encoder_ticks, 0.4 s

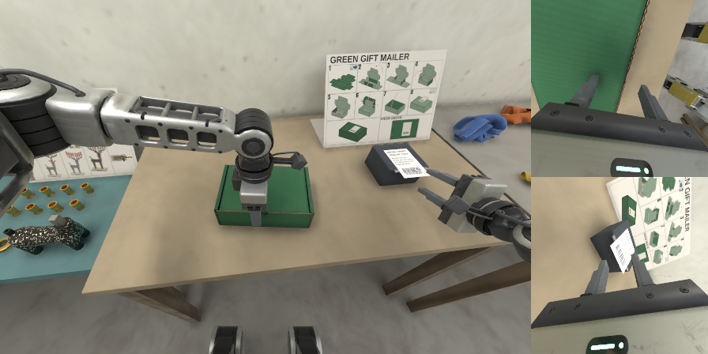R joints 61 96 -103 119 -50 -24 50, 432 -404 108, 91 11 -39, 40 -10 91, 40. L joints 87 19 -101 104 84 -79 -6, 376 19 87, 0 0 -100, -100 4 0, 70. Torso joints 396. Base. Head 0 49. Camera 118 0 486, 66 0 -75, 0 -100 0
2739,3140,879,3401,1478,1772,2612,40,3037,2265,903,3236,3004,1147,1979,70,396,0,0,2048,2048,2603

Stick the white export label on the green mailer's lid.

2731,3149,908,3376,1511,1816,2507,40,3094,2311,935,3287,3053,1117,2066,70,395,0,0,2048,2048,2602
